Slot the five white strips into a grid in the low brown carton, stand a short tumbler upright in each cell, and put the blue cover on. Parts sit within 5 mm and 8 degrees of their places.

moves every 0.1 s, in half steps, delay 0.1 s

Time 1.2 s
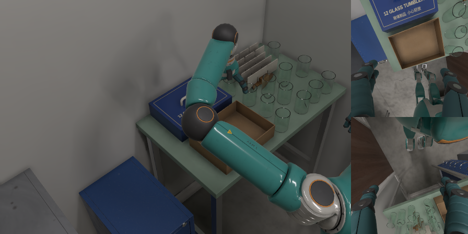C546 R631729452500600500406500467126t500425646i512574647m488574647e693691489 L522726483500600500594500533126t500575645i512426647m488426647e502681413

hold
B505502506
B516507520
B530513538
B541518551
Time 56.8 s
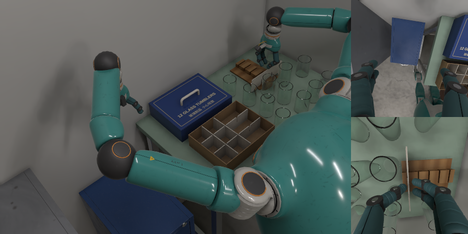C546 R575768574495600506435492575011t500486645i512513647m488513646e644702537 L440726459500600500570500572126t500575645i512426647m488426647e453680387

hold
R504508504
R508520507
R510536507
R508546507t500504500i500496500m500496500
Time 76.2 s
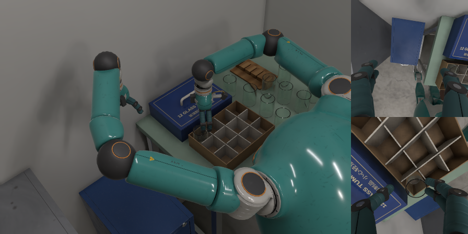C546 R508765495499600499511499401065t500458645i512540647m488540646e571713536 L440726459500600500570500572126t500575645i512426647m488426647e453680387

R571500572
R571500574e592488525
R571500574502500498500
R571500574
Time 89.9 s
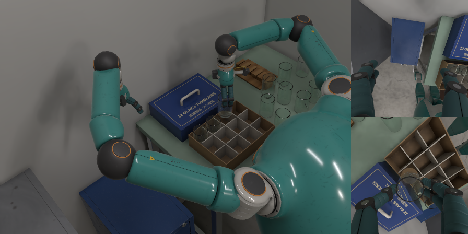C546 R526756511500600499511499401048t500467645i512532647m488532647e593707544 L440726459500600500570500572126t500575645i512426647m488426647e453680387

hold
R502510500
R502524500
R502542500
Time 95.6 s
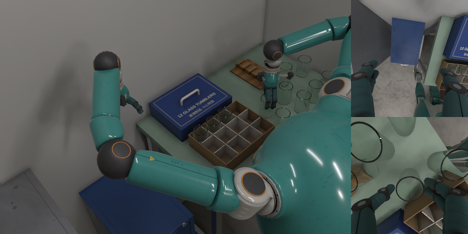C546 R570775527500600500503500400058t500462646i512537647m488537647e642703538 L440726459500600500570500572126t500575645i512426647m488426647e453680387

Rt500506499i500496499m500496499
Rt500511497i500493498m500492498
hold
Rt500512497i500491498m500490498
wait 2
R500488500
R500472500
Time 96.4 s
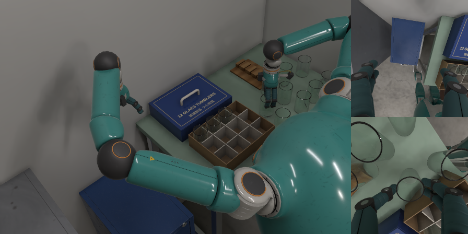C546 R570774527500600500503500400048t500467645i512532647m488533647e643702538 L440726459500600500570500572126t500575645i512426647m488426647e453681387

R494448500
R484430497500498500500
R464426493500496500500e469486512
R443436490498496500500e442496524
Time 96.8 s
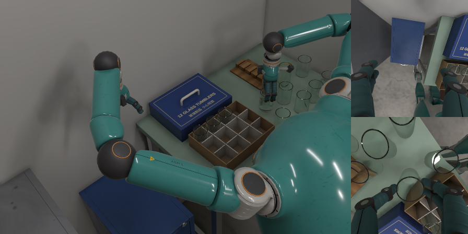C546 R568764527500600500503500400048t500467645i512532646m488533647e642700537 L440726459500600500570500572126t500575645i512426647m488426647e453680387

R419460488498494500500
R405482485500492500500
R409496485500492500500
R421504486498494500500
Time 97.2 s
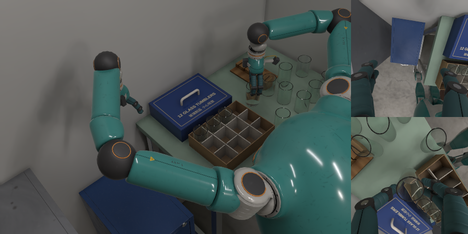C546 R549755524500600499509499400048t500467645i512532646m488533647e618703544 L440726459500600500570500572126t500575645i512426647m488426647e453681387

R445508490500496500500
R470510494
R488506499
hold
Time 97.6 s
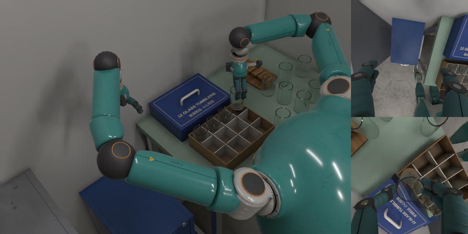C546 R538756522501600499511499401048t500467645i512532646m488533647e609706545 L440726459500600500570500572126t500575645i512426647m488426647e453681387

hold
hold
R502510498
R504524496
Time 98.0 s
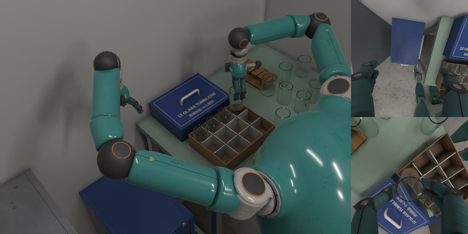C546 R538757522500600499511499401048t500467645i512532646m488533647e609706545 L440726459500600500570500572126t500575645i512426647m488426647e453681387

R502542498
R500554500
R500556500
R500548500
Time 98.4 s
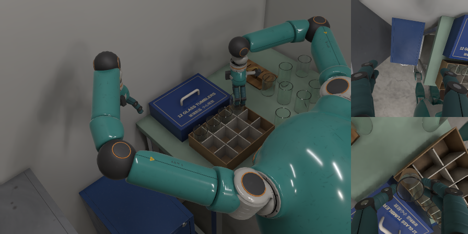C546 R539767521500600499511499401048t500467645i512532646m488533647e609710546 L440726459500600500570500572126t500575645i512426647m488426647e453681387

R500534500
R500520500
R500510500
hold
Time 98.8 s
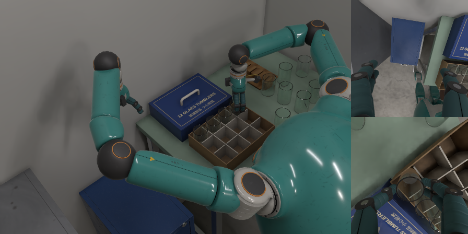C546 R539774521500600499511499401048t500467645i512532646m488533647e610714546 L440726459500600500570500572126t500575645i512426647m488426647e453681387

hold
Rt500508499i500493499m500492499
Rt500503500i500498500m500497500
Rt500499500i500501500m500501500
Rt500498500i500502500m500502500
Rt500497500i500503500m500503500
Rt500496500i500504500m500504500
Rt500495500i500505500m500504500
hold
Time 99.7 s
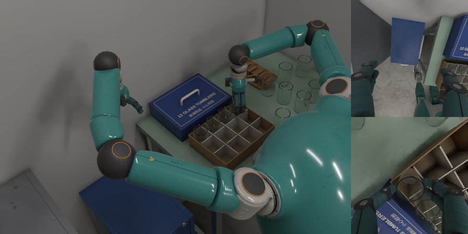C546 R539774521500600499511499401056t500463646i512536647m488536647e610714546 L440726459500600500570500572126t500575645i512426647m488426647e453681387

Rt500498500i500502500
hold
R500498500
R500488500
R500476500t500498500i500502500m500502500
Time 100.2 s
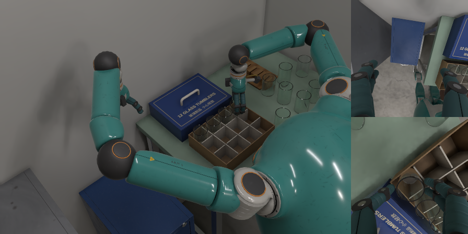C546 R539773521500600499511499401061t500461646i512538647m488538647e610714546 L440726459500600500570500572126t500575645i512426647m488426647e453681387

R504470500
R510468505t500498500e514478499
R529476514500502500500e534476497
R552486522e559478492
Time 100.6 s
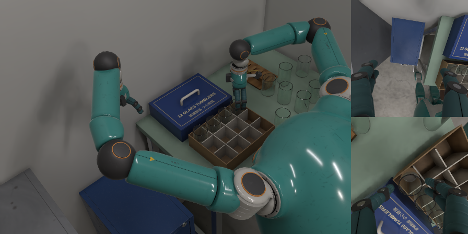C546 R540767522500600499511499401064t500459646i512540647m488540647e611711546 L440726459500600500570500572126t500575645i512426647m488426647e453681387

R576492532500504500500
R591494539500504500500
R597498542500504500500
R597498542500506500500
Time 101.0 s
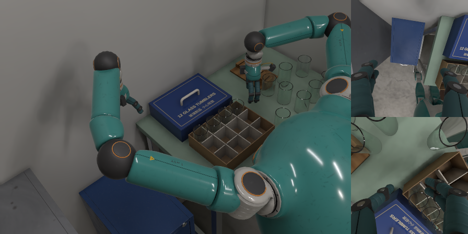C546 R555765529500600499508499400064t500459646i512540647m488540647e629705543 L440726459500600500570500572126t500575645i512426647m488426647e453680387

R597498544502506500500
R595500543
R589500539500504500500
R578500534
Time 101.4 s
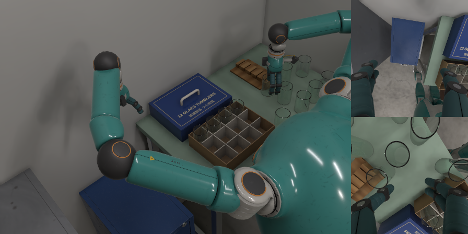C546 R577765539500600500505500400064t500459646i512540647m488540647e651696532 L440726459500600500570500572126t500575645i512426647m488426647e453680387

R554500524500502498500
R533500515500502498500
R515502507
R504500502
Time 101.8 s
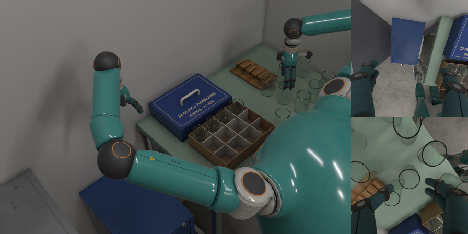C546 R589765544500600500503500400064t500459646i512540647m488540647e659689523 L440726459500600500570500572126t500575645i512426647m488426647e453680387

hold
hold
R500508500
R502520498
R502532498
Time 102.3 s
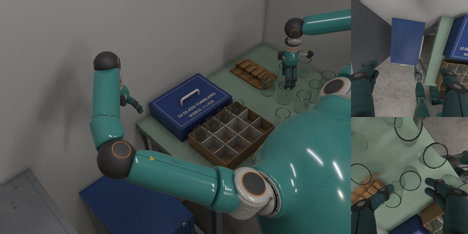C546 R590766544500600500503500400064t500459646i512540647m488540647e659689523 L440726459500600500570500572126t500575645i512426647m488426647e453680387

R500538498
R500534498
R500524500
R500512500
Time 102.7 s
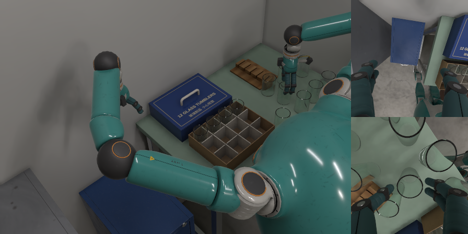C546 R590773544500600500503500400064t500459646i512540647m488540647e658691524 L440726459500600500570500572126t500575645i512426647m488426647e453680387

hold
hold
Rt500504500i500496500m500496500
Rt500512500i500488500m500488500
Rt500512500m500488500
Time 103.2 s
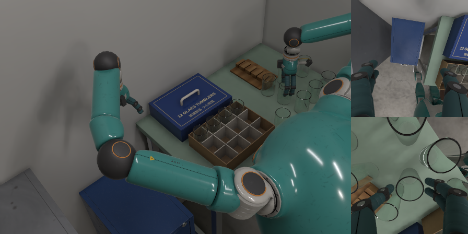C546 R590774544500600500503500400062t500460646i512539647m488539647e658691525 L440726459500600500570500572126t500575645i512426647m488426647e453680387

Rt500503500i500497500m500497500
Rt500505499i500497499m500497499
Rt500510497i500494498m500493498
Ri500493498
Rt500512497i500491498m500491498
Rt500511498
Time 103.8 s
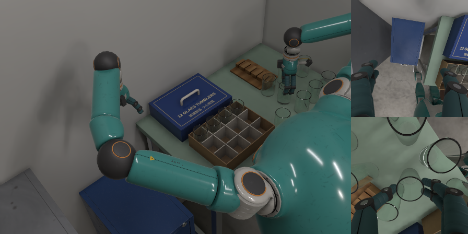C546 R590774544500600500503500400048t500467645i512532646m488533646e658691525 L440726459500600500570500572126t500575645i512426647m488426647e453680387

Ri500491499m500490499
hold
R500498500
R500486500
R498470500
